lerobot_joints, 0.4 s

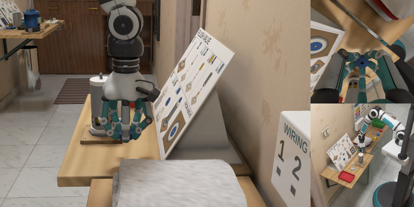R joints -7 60 99 0 21 -168, 560 64 813, -1 0 -100, -100 7 1, 27, tips 0 -21 146, 21 -7 146, 13 18 145, -13 17 146, -21 -7 145. Torso joints 823. Camera 758 -690 1157, -16 93 -33, 98 17 2
{"j1.pos": -7.3, "j2.pos": 60.3, "j3.pos": 99.2, "j4.pos": -0.2, "j5.pos": 20.8, "j6.pos": -168.5, "grip.pos": 17, "thumb_x.pos": 0.0, "thumb_y.pos": -21.4, "thumb_z.pos": 145.6, "index_x.pos": 20.7, "index_y.pos": -7.0, "index_z.pos": 145.8, "middle_x.pos": 12.7, "middle_y.pos": 17.7, "middle_z.pos": 145.3, "ring_x.pos": -12.6, "ring_y.pos": 17.5, "ring_z.pos": 145.6, "little_x.pos": -20.7, "little_y.pos": -7.0, "little_z.pos": 145.2, "t1.pos": 823.3}

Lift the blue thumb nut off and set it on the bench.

{"j1.pos": -6.9, "j2.pos": 68.3, "j3.pos": 93.7, "j4.pos": -0.7, "j5.pos": 18.1, "j6.pos": -162.9, "grip.pos": 8, "thumb_x.pos": 0.0, "thumb_y.pos": -8.3, "thumb_z.pos": 138.4, "index_x.pos": 0.6, "index_y.pos": 0.7, "index_z.pos": 133.8, "middle_x.pos": 1.5, "middle_y.pos": 0.8, "middle_z.pos": 133.7, "ring_x.pos": -1.0, "ring_y.pos": 0.1, "ring_z.pos": 134.2, "little_x.pos": -3.4, "little_y.pos": -0.7, "little_z.pos": 135.0, "t1.pos": 823.4}
